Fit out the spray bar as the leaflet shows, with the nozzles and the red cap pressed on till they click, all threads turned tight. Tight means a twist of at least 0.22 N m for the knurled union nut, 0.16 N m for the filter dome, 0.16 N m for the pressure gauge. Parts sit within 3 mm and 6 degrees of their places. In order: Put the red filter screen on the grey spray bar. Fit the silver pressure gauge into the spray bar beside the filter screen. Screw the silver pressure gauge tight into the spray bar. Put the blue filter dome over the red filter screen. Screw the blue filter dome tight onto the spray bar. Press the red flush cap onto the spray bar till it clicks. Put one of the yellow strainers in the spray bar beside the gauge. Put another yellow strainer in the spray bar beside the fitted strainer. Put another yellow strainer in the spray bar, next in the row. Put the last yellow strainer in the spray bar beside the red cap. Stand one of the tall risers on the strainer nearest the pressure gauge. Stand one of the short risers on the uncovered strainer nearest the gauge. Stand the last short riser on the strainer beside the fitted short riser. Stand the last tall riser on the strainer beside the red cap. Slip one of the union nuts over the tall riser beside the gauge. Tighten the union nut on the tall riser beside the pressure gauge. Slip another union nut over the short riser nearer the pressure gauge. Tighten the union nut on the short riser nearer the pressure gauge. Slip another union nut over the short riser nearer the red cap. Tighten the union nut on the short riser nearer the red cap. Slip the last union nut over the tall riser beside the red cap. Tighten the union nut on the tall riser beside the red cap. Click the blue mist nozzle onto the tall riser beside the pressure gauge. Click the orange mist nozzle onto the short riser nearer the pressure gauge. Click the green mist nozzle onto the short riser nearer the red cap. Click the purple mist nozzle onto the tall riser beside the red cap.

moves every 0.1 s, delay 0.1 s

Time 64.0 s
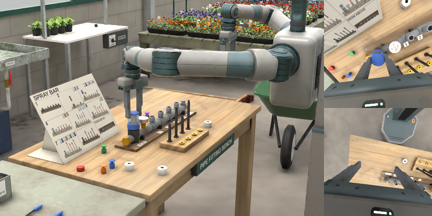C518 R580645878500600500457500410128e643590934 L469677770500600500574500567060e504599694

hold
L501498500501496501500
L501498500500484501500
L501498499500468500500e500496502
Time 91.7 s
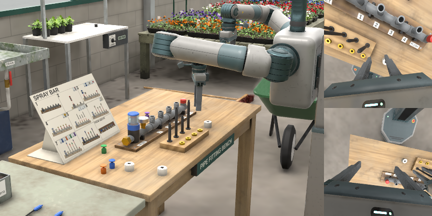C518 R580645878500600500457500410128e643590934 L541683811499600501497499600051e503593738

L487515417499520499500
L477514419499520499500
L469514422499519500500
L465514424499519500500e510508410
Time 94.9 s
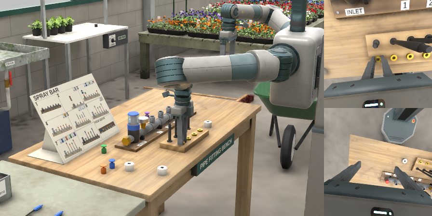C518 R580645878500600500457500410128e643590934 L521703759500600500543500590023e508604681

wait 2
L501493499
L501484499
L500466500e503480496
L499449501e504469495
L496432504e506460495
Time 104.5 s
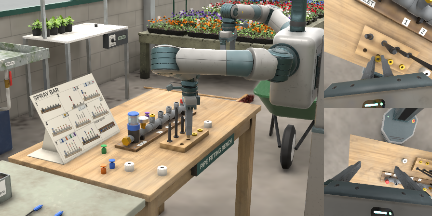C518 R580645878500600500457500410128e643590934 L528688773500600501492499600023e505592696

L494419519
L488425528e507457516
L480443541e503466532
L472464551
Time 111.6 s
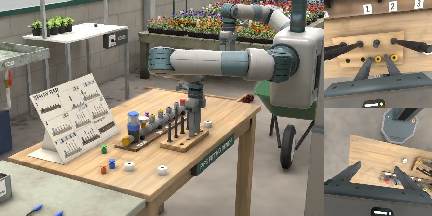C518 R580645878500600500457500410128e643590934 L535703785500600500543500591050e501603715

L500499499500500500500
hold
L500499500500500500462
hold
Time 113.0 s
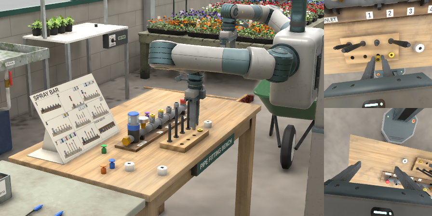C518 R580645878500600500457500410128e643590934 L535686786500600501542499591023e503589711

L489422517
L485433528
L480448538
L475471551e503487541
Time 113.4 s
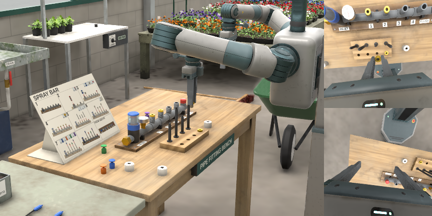C518 R580645878500600500457500410128e643590934 L530663792500600500542500591023e506576714

L471492560e501499554
L469512566
L469527567
L469536567
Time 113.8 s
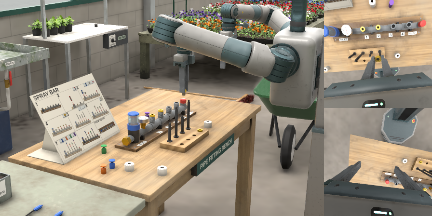C518 R580645878500600500457500410128e643590934 L521660811501600499543500591023e505578732

L470540565e504534563
L473540559e507532559
L476537552
L482530538
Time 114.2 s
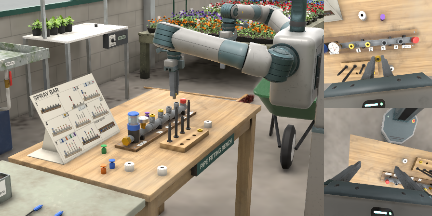C518 R580645878500600500457500410128e643590934 L511672832501600499542500591023e507588751

L488523524
L494514512
hold
hold
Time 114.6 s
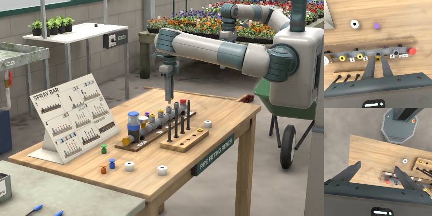C518 R580645878500600500457500410128e643590934 L507679841500600500542500591023e508593757

hold
hold
L500503499
L500506499
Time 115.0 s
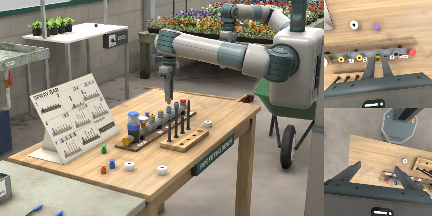C518 R580645878500600500457500410128e643590934 L507680841500600500543500591023e508593757

L500509499
L500510499
L500511498
L500513498
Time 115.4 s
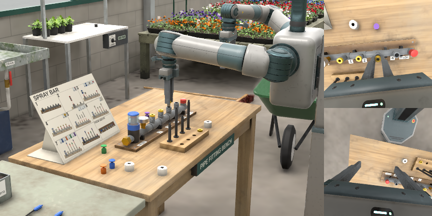C518 R580645878500600500457500410128e643590934 L507683841500600500542500591023e508595758

L501513498
L501512499
hold
L500503499
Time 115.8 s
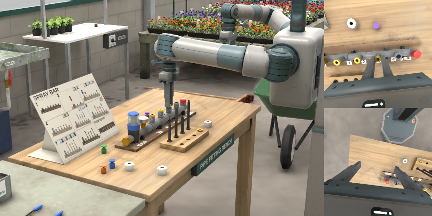C518 R580645878500600500457500410128e643590934 L507688841500600500542500591023e508598758

hold
hold
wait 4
L500499498500500500527
hold
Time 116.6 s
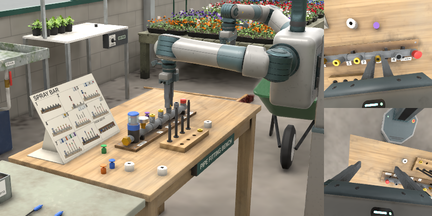C518 R580645878500600500457500410128e643590934 L507688841500600500543500590023e508598758

hold
hold
L501495499
L501488499
L505476493e500484495
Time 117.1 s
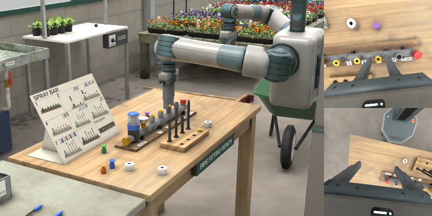C518 R580645878500600500457500410128e643590934 L507687841500600500543500591050e508598758

L511463483e498474485
L520452470e496465472
L529446457e495461461
L537444447e496459454
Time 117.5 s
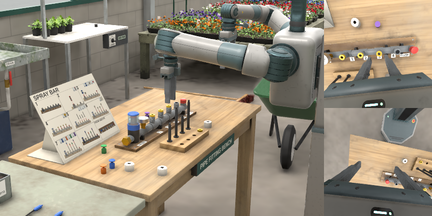C518 R580645878500600500457500410128e643590934 L512673834500600501543500591050e507587750

L541446441e498460450
L543456440e500466451
L543471441
L542495445
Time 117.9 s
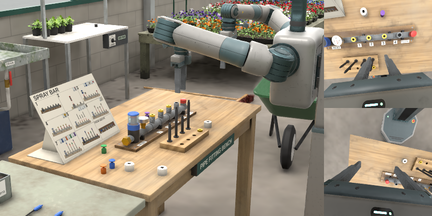C518 R580645878500600500457500410128e643590934 L524659818499600501543499590050e507575733

L539522451
L535548460e492523486
L529567469e490536498
L524575479e490544508
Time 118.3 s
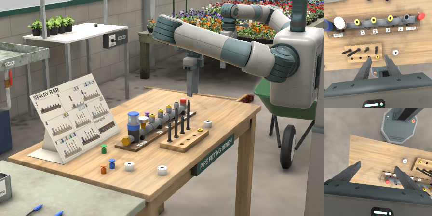C518 R580645878500600500457500410128e643590934 L536667803499600501542500591050e505579727

L519574486
L514563491
L509547493
L506529495
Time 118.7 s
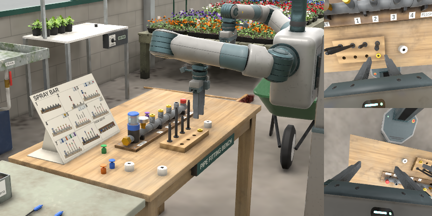C518 R580645878500600500457500410128e643590934 L541690799500600500542500591050e502594730

L503515497
L502506498
hold
hold
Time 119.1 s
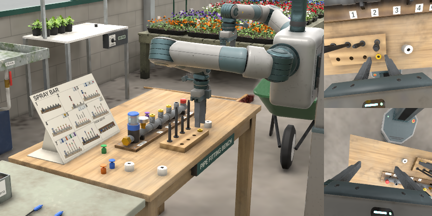C518 R580645878500600500457500410128e643590934 L542696798500600500543500591050e502597731

hold
L501506499
L501512500
L502518500
L501519500
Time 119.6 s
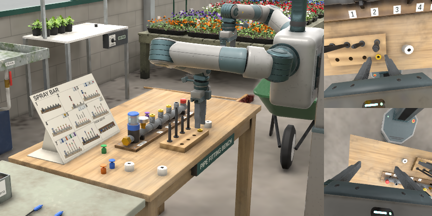C518 R580645878500600500457500410128e643590934 L542698798500600500542500591050e502599731

L501514499
L500507499500500500460
L500502499500500500460
L500500499500500500462
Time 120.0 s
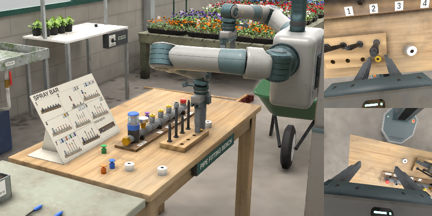C518 R580645878500600500457500410128e643590934 L542703798500600500543500591025e501602732

hold
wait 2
L501493499
L501484499
L500470500e502477498
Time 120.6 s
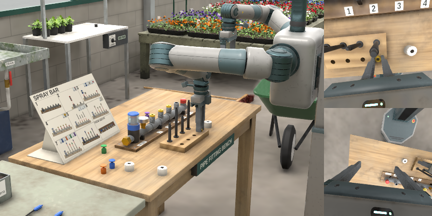C518 R580645878500600500457500410128e643590934 L542701798500600500543500591023e501601732

L500460504
L497456519
L494460536
L489469556
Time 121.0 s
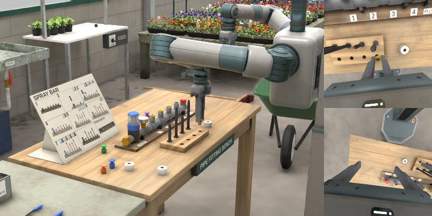C518 R580645878500600500457500410128e643590934 L541688803500600500543500590023e503591734

L485477570
L479483578e514497556
L472485579
L465487578
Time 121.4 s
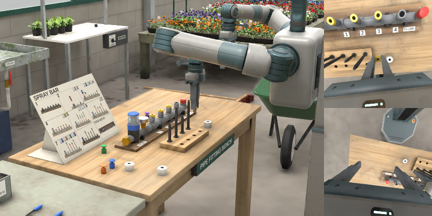C518 R580645878500600500457500410128e643590934 L535682827501600499543501590023e507589751

L461488574
L460491568e520511550
L462494560
L470498545
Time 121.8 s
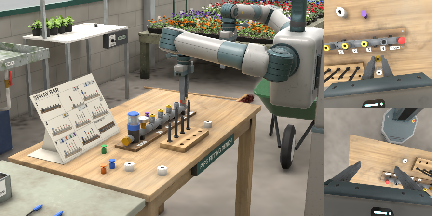C518 R580645878500600500457500410128e643589934 L522679850502600499543500590023e513593768

L480502530
L488503515
hold
hold
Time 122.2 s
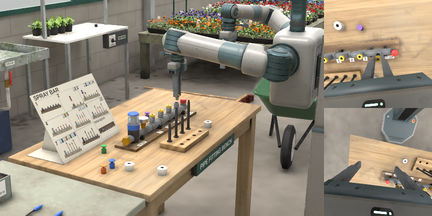C518 R580645878500600500457500410128e643589934 L517679858501600500543500590023e516596774

hold
hold
L501503499
L501506499
L501509499
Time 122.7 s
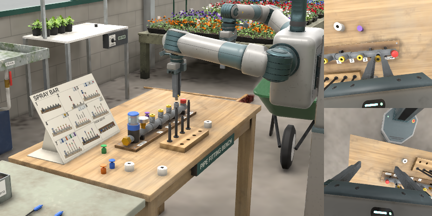C518 R580645878500600500457500410128e643589934 L517680858500600500543500590023e516596775

L501510499
L501511499
L501513499
L500513498
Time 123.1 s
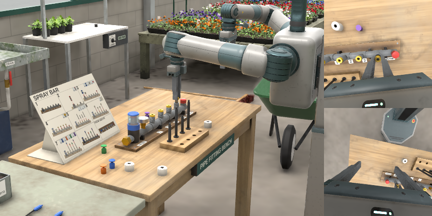C518 R580645878500600500457500410128e643589934 L517684859500600500543500590023e516599775

L500512498
hold
hold
hold
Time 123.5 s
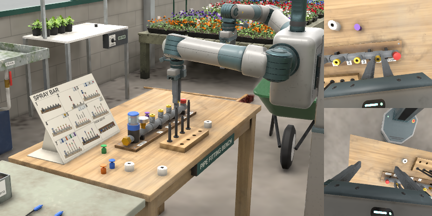C518 R580645878500600500457500410128e643589934 L517687858500600500543500590023e516601775

L501501499500500500513
hold
hold
hold
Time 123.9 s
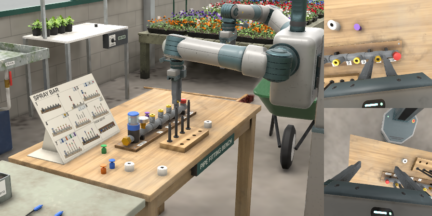C518 R580645878500600500457500410128e643590934 L517688859500600500543500590036e516601775

L501497498
L500491498
L500485496e500490498
L497479486500501500500e495485488
